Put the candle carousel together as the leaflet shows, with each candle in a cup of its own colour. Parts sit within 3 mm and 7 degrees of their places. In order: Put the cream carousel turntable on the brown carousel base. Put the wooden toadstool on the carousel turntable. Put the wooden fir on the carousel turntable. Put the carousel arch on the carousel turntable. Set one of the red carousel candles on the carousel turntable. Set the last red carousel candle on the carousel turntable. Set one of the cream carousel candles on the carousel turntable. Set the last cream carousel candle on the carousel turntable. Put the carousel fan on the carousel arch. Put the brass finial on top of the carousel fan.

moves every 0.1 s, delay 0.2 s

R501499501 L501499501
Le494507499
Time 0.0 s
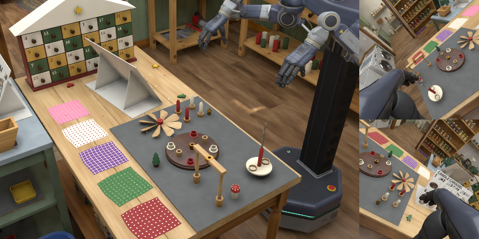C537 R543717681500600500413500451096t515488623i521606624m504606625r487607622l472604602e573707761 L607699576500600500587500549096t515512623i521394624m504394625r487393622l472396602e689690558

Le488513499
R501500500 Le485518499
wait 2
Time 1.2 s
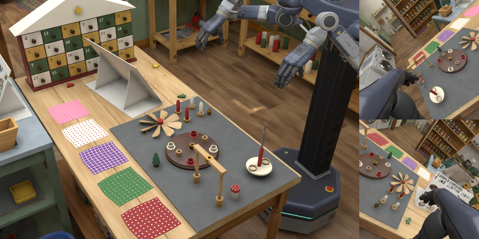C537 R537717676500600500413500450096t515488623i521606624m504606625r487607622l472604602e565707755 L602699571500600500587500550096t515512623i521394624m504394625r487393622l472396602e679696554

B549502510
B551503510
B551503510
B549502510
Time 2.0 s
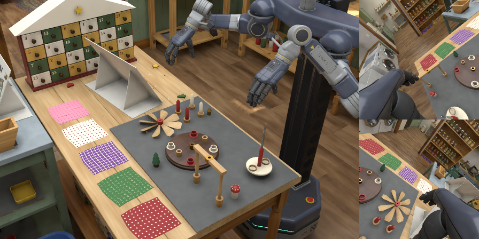C537 R502718644500600500416500445096t515488623i521606624m504606625r487607622l472604602e527707726 L573700543500600500584500555096t515512623i521394624m504394625r487393622l472396602e652696531

B513500502
hold
hold
L502499502
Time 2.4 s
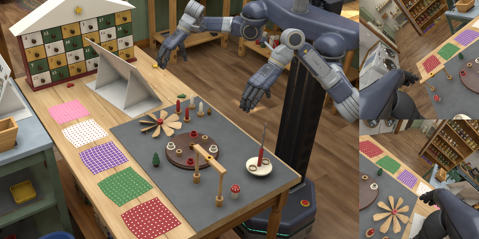C537 R497717639500600500417500445096t515488623i521606624m504606625r487607622l472604602e521707721 L569700538500600500583500555096t515512623i521394624m504394625r487393622l472396602e648696527

hold
hold
hold
hold
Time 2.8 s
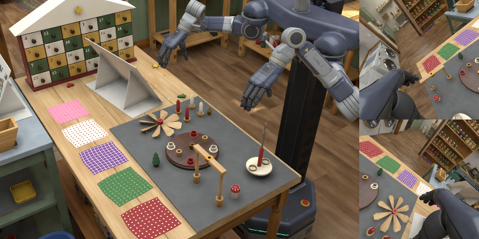C537 R498717639500600500417500445096t515488623i521606624m504606625r487607622l472604602e521707721 L569699539500600500583500555096t515512623i521394624m504394625r487393622l472396602e647696528

hold
hold
hold
R500500500 L500500500i501500500r500516501l500505502
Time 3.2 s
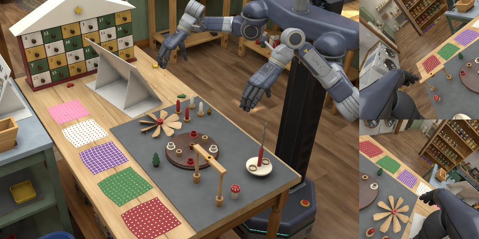C537 R498717639500600500417500445096t515488623i521606624m504606625r487607622l472604602e521707721 L569699539500600500583500555096t515512623i521394624m504394625r487393622l472396602e647696527

Li502500500m501500500r500544493l502529507
Lm502500500r502563465l506558492
Li502500500r503549448l507559464
Lr502521456l505535455
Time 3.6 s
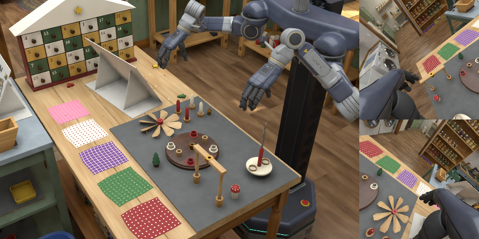C537 R497717639500600500417500445096t515488623i521606624m504606625r487607622l472604602e521707721 L569700539500600500583500555096t515512623i522395624m504394625r487423620l473413608e647696527

Lr501504479l501508466
Lr500501496l500499486
Lr500500498
Lr500500496l501500497
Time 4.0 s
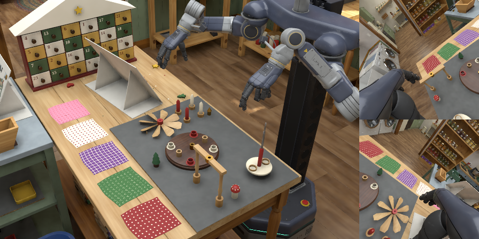C537 R498717639500600500417500445096t515488623i521606624m504606625r487607622l472604602e521707721 L569699539500600500583500555096t515512623i524395624m506394625r490460570l478461563e647696527

Ri501500500m501500500r500484501l500495502 Lr500500498l500500498
Ri502500500r500456492l502471507 Lr500500498
Rm502500500r502437465l506442492 Lr500500499
Ri502500500r503451448l507441464
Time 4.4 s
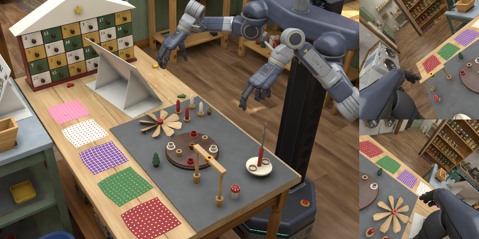C537 R498717639500600500417500445096t515488623i522605624m505606625r487588622l472596606e521707721 L569699539500600500583500555096t515512623i524395624m506394625r490460568l479461560e647696527

Rr503477456l505465455 Lr500500499
Rl501491468
Rr500500495l500500488
R502500500t500502501i500496501m500498500r500500496l501500494
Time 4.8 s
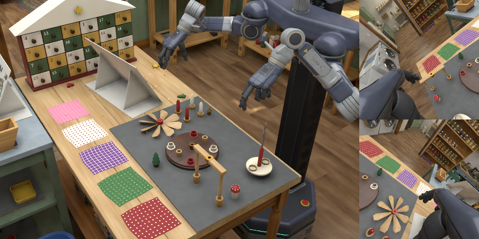C537 R498717639500600500417500445096t515488623i524605624m506606625r490540570l478539566e521707721 L569699539500600500583500555096t515512623i524395624m506394625r490460567l478461560e647696527

R509503492499497499500t500510501i500486501m500489500
R519506481499492497500t500511501i500486501m500488500l500501497
R527509472498489496500t500514501i500489500m500488500
R531512466497488495500t500512500i500490500m500488500e494508478
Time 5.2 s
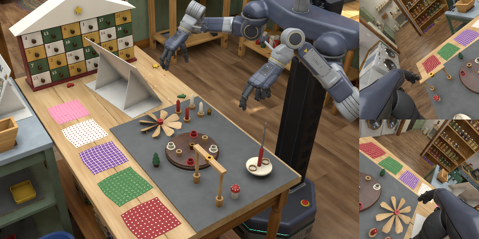C537 R501719635502600499420501440084t515496624i524593626m506597625r490540566l479539560e520708718 L569699539500600500583500555096t515512623i524395624m506394625r490460566l478461560e647696527

R533513465497487494500t500513500i500489500m500488500e494508477
R533512465497487495500t500512500i500489500m500488500e495509473
R533513465497487495500t500512500i500489500m500488500e496510472
R533513465497486495500t500510500i500495500m500493500e497510472
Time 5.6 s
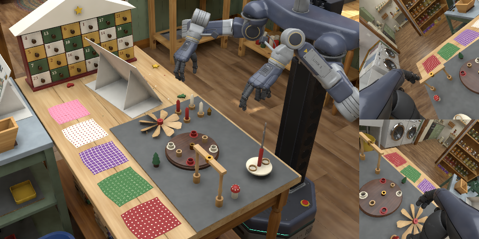C537 R516725619511599497433505426057t515511624i524581626m506583625r490540566l479539560e517712708 L569699539500600500583500555096t515512623i524395624m506394625r490460566l478461560e647696527

R533513465497486494500t500502500i500495500m500495500e498510472
R532512465497487494500t500502500m500497500
R532512465497487495500t500501499i500497499
R533513465497487495500t500501500i500499500
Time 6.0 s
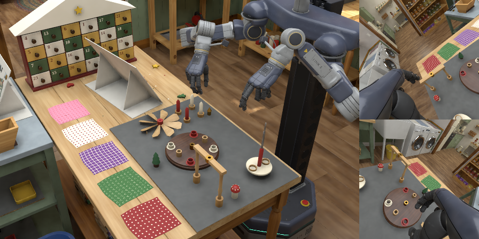C537 R530730602520598496451506413042t515518625i524574626m506575625r490540566l479539560e516716695 L569699539500600500583500555096t515512623i524395624m506394625r490460566l478461560e647696527

R533513465497487495500t500503500i500498500m500498500
R532513465497487495500t500501500i500501500m500499500e506508469
R532513465497487495500e507507470
R533512465497487494500e509509469
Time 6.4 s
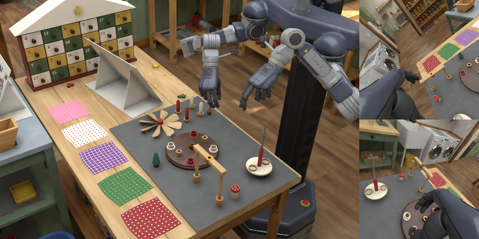C537 R545736586528596497471506405037t515521624i524572625m506573625r490540566l479539560e518721680 L569699539500600500583500555096t515512623i524395624m506394625r490460566l478461560e647696527

R533512465497487494500e512510467
R532513465496487495500e513507468
R531513465496488495500
R531514465497489495500
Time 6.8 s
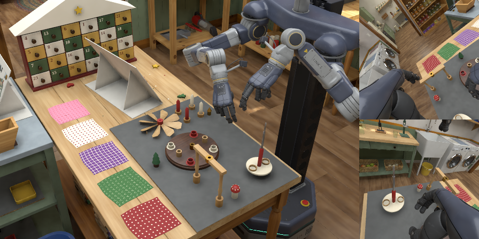C537 R559742569537593500492504400038t515520624i524573625m506573625r490540566l479539560e523724665 L569700539500600500583500555096t515512623i524395624m506394625r490460566l478461560e647696527

R530516465498492496500
R528517466498494498500
R523516472498497499500
R517513479
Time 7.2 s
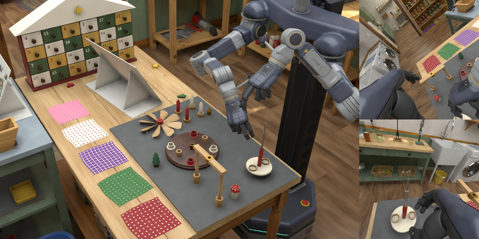C537 R573750553542591504506501400038t515520624i524573625m506573625r490540566l479539560e531726650 L569700539500600500583500555096t515512623i524395624m506394625r490460566l478461560e647696527

R509507488499500500500e507497490
R502502497e502498497
hold
hold
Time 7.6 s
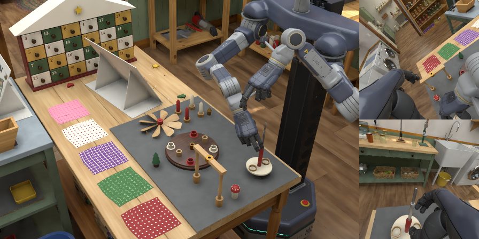C537 R577754546542591503507500400038t515520624i524573625m506573625r490540566l479539560e535726645 L569699539500600500583500555096t515512623i524395624m506394625r490460566l478461560e647695527

hold
hold
R501499502
R501498503
hold
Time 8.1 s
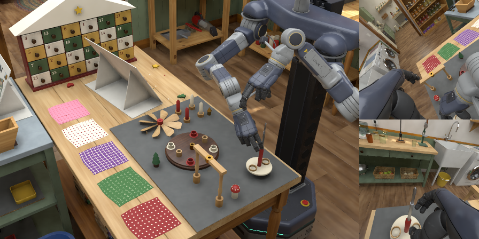C537 R577754546542591503507500400038t515520624i524573625m506573625r490540566l479539560e535726645 L569700539500600500583500555096t515512623i524395624m506394625r490460566l478461560e647696527

hold
hold
R504511501t500504500i500496500m500495500
R508522501
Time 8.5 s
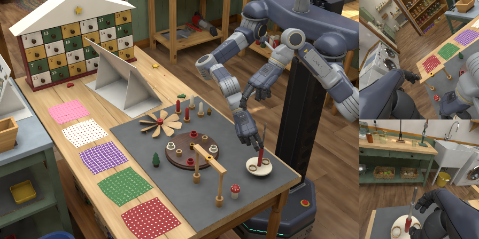C537 R577753547542591503507500400038t515520624i524573625m506573625r490540566l479539560e535726645 L569700539500600500583500555096t515512623i524395624m506394625r490460566l478461560e647696527

R510524502t500504500i500496500m500495500
R510520502t500503500i500496500m500495500
R507512502t500503500i500496500m500495500
Rt500503500i500496500m500495500
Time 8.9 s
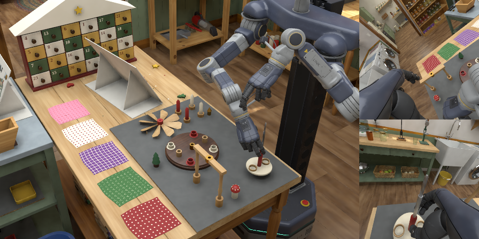C537 R581763547542591503507500400028t515525624i524569625m506567625r490540566l479539560e538731646 L569700539500600500583500555096t515512623i524395624m506394625r490460566l478461560e647696527

Rt500504500i500496500m500495500
Ri500496500m500495500
Rt499504500i500496500m500495500
Rt499504500i500496500m500495500
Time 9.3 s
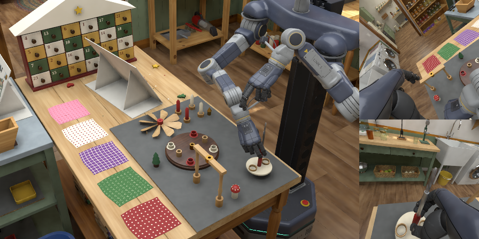C537 R582764547542591503507500400019t516529624i524563625m506561625r490540566l479539560e538732646 L569700539500600500583500555096t515512623i524395624m506394625r490460566l478461560e647696527

Rt500504500i500496500m500495500
R500497501t500504500i500495500m500495500
R500485502t500502500i500495500m500499499e496491498
R500472502500501500500t500501500i500499500m500499499e493484497
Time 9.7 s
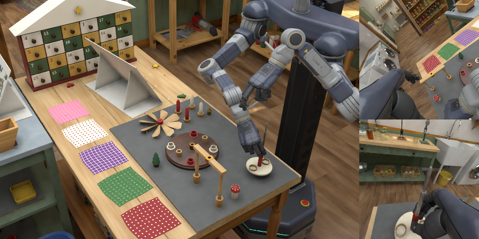C537 R582764547542591503507500400011t515532624i524559625m506555626r490540566l479539560e538732646 L569700539500600500583500555096t515512623i524395624m506394625r490460566l478461560e647696527

R495467504500504500500t501506498i499498498m500497498r500501499l500500499
R489469507500507500500t501512497i499496498m500493498r500500497l500500497
R481479511500512501500t502515495i499494498m500492497l501500497
R476491514500516501500t500501501i500499501m500499501r500500501l500500501
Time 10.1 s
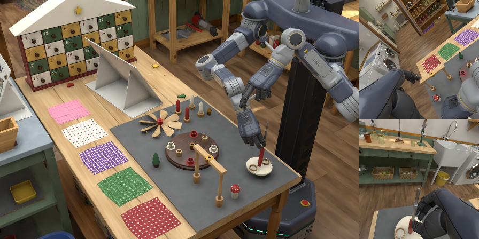C537 R579751548542591500501500400002t515537623i523556624m506552624r490540565l478539559e534726646 L569700539500600500583500555096t515512623i524395624m506394625r490460566l478461560e647696527

R473496515500517501500t499498502i501500502
R473497515500517501500i501499501l500500502
R474498514500517501500t499502501i500496500e489500519
R474498514500518501500t500504501e490500518
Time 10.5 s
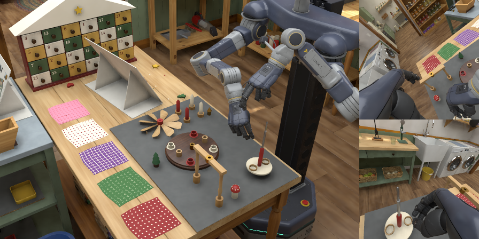C537 R567748554539591490475500403000t515539624i524554626m506551625r490540566l478539560e528726655 L569700539500600500583500555096t515512623i524395624m506394625r490460566l478461560e647696527

R473497515500518501500t500503499i499498499m500499499e492501517
R473498515500517501500t501509496i499496498m500495498r500500498l500500498e494501515
R473498514500517501500t501508496i499495498m500495498r500500497l501500497e495501513
R474498514500518501500t500503499i500498500m500498500e496501511
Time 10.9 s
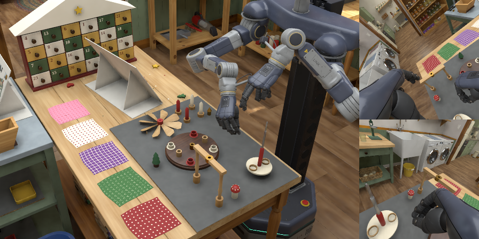C537 R555748559534592479450499414000t515542624i523551625m506551625r490540566l479539559e525727663 L569699539500600500583500555096t515512623i524395624m506394625r490460566l478461560e647696527

R474498515500518501500r500500497l500500498e496500510
R474497515501517501500r499500497l500500498
R474497514501517501500t500504499r499501498l500501498
R474497514500518501500
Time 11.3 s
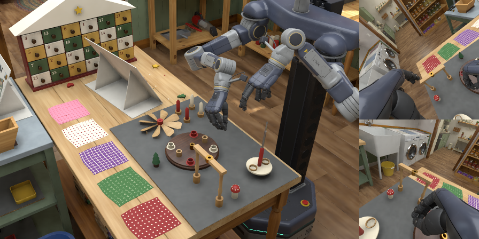C537 R543747565526592471428499431000t515541624i524551625m506550625r490540562l479539556e523727669 L569700539500600500583500555096t515512623i524395624m506394625r490460566l478461560e647696527

R474498514500518501500r500501499
R474498514500518501500
R474498514500518501500e498496503
R474498513500517501500
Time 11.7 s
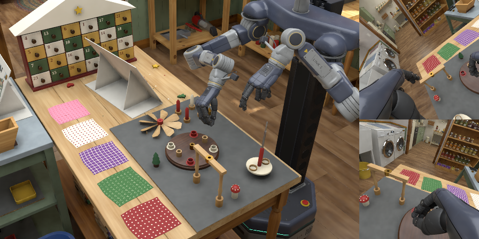C537 R531746571516592465412498453000t515542624i524551625m506550625r490541560l479540555e522728671 L569700539500600500583500555096t515512623i524395624m506394625r490460566l478461560e647696527

R475498513500517501500
R477501513501517501500
R483511509501512501500
R491519505500506501500
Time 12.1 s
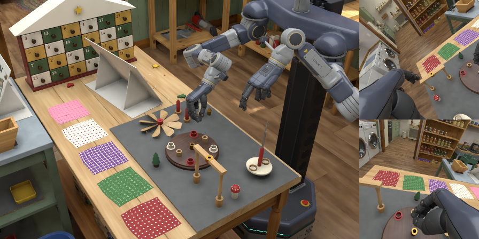C537 R519746576505593463402497478000t515542624i524551625m506550625r490541560l479540555e522727672 L569700539500600500583500555096t515512623i524395624m506394625r490460566l478461560e647696527

R496514504e501505504
R499503502500501500500
R501499501
hold
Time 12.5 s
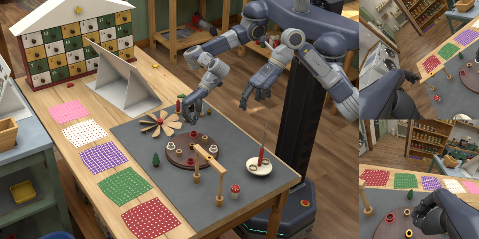C537 R516751578502593463401496484000t515542624i524551625m506550625r490541560l479540555e522729674 L569700539500600500583500555096t515512623i524395624m506394625r490460566l478461560e647696527

hold
hold
R508499498500494500500t500501499i499500500m500501499r500500501l500500501
R515498494500489500500t500492500i502510501m500510500r500500502l500500502
R520498491500486499500t500482501i501514501m500518501r500499505l501498503
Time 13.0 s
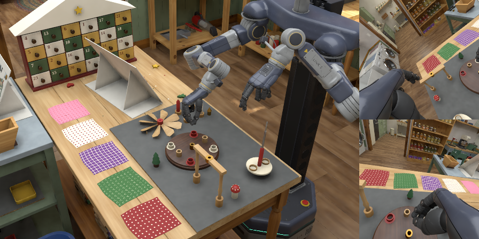C537 R517751577503593463402496483000t515542624i524551625m506550625r490541560l479540555e522729674 L569700539500600500583500555096t515512623i524395624m506394625r490460566l478461560e647696527

R524498489499483499500t500480500i500518500m500521500r500499505l500499504
R525498488499482499500t500485500i499514499m500515500r500499503l500499503e500498498
R525498489500483499500i499510500e499496497
R525498489500483499500i500505500e500497495
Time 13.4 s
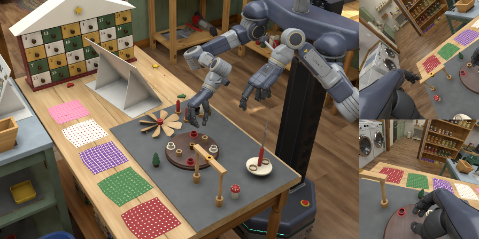C537 R526751572512593464408497461028t515525625i524566626m506569625r490540565l479539558e522729673 L569700539500600500583500555096t515512623i524395624m506394625r490460566l478461560e647696527

R525498489500482499500e501498494
R524497488500482499500e501498494
R524497488499483499500e502498492
R525498489499483499500e502498491
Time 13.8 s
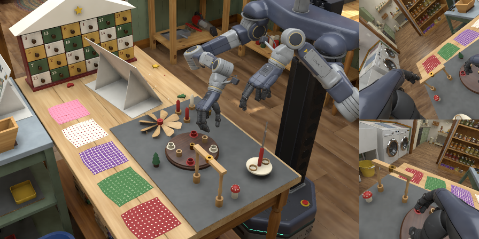C537 R538750567523593470422498437038t515520624i524573626m506573625r490540566l478539559e523728670 L569699539500600500583500555096t515512623i524395624m506394625r490460566l478461560e647696527

R525498489500483499500e502497490
R525498489500483499500
R524497488499483499500
R525497488499483499500
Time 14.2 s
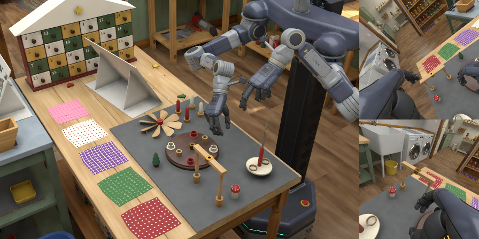C537 R549749561531592477442499419038t515520624i524573626m506573625r490540566l478539559e524726665 L569700539500600500583500555096t515512623i524395624m506394625r490460566l478461560e647696527

R525498489500483499500
R525498489500483499500
R525498488499483499500
R525498488499482499500e508493481
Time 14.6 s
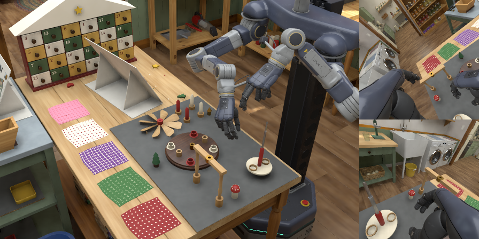C537 R560749555537592486465500406038t515520624i524573626m506573625r490540566l478539559e526725658 L569700539500600500583500555096t515512623i524395624m506394625r490460566l478461560e647696527

R525498489500482499500e510493480
R525499489500483499500
R524502489499485499500
R516511493499489500500
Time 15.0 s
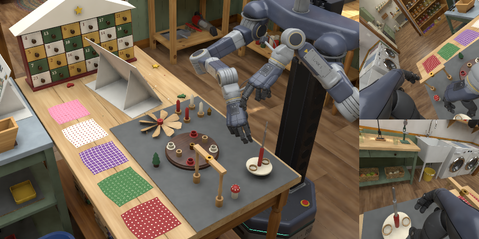C537 R572748550541591497492500400038t515520624i524573626m506573625r490540566l478539559e531723649 L569700539500600500583500555096t515512623i524395624m506394625r490460566l478461560e647696527

R509518497500494500500
R504513500
hold
hold
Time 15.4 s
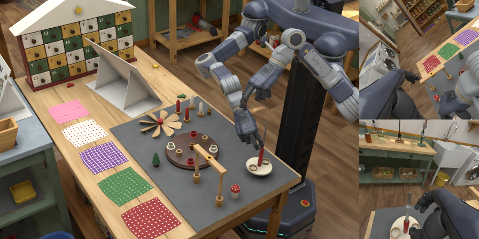C537 R578754546542591503507500400038t515520624i524573626m506573625r490540566l478539559e535725645 L569700539500600500583500555096t515512623i524395624m506394625r490460566l478461560e647696527

hold
R505510503500499499500
R510520505
R511523504e503511503
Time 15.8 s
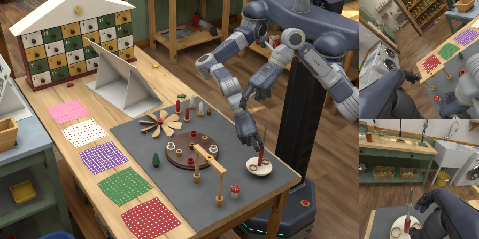C537 R578754546542591503507500400038t515520624i524573626m506573625r490540566l478539559e535727645 L569699539500600500583500555096t515512623i524395624m506394625r490460566l478461560e647696527

R510520503
R506512502
hold
hold
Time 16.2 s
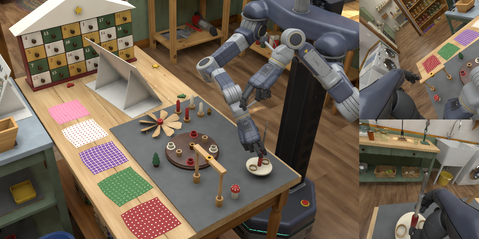C537 R582764548543590503507500400038t515520624i524573626m506573625r490540566l478539559e537731646 L569700539500600500583500555096t515512623i524395624m506394625r490460566l478461560e647696527

hold
Rt500506500i500494500m500495500
hold
Ri500494500m500495500
Rt500504500i500494500m500495500
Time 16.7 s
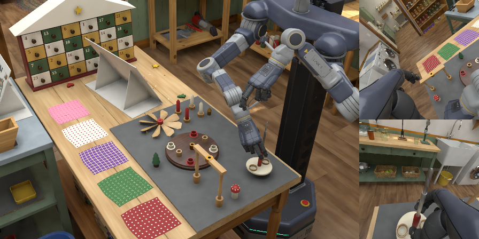C537 R583764547543590503507500400034t515522624i524570626m506571625r490540566l478539559e537731646 L569700539500600500583500555096t515512623i524395624m506394625r490460566l478461560e647696527

Rt500504500i500494500m500495500
Ri500494500m500495500
Rt500504500i500494500m500495500
Rt500504500i500494500m500495500
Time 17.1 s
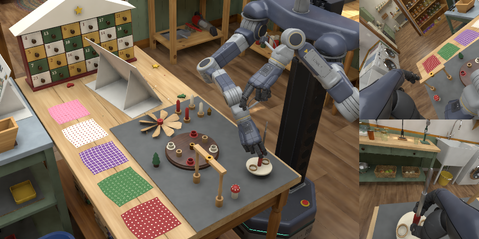C537 R583764547543590503507500400020t515528624i524562626m506564625r490540566l478539559e537731646 L569700539500600500583500555096t515512623i524395624m506394625r490460566l478461560e647696527

Rt500504500i500494500m500495500
Rt500504500i500493500m500495500
Rt499500500i500493499m500495500
Rt500504499i499497499m500499499
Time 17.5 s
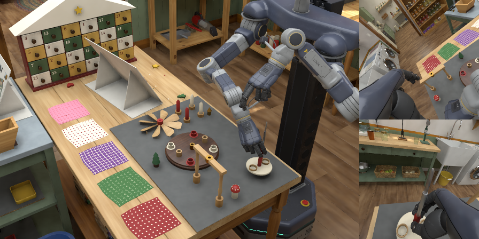C537 R583764547543590503507500400011t515532625i524556626m506559626r490540566l478539559e537731646 L569700539500600500583500555096t515512623i524395624m506394625r490460566l478461560e647696527

R499499500t501511497i498497498m500497498r500501498l501500498
R498499499t502517495i498496498m500496497r500500497
Ri498495497m500494497l501501497
R500498501i498492497m499492497r500500497
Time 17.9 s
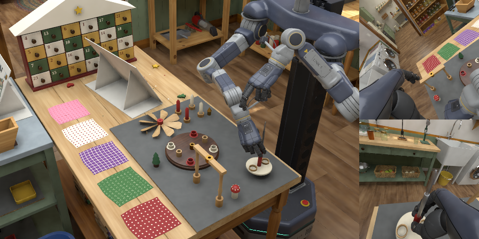C537 R582764547542590503507500400008t515533624i524554626m506558625r490540564l479539558e537731646 L569700539500600500583500555096t515512623i524395624m506394625r490460566l478461560e647696527

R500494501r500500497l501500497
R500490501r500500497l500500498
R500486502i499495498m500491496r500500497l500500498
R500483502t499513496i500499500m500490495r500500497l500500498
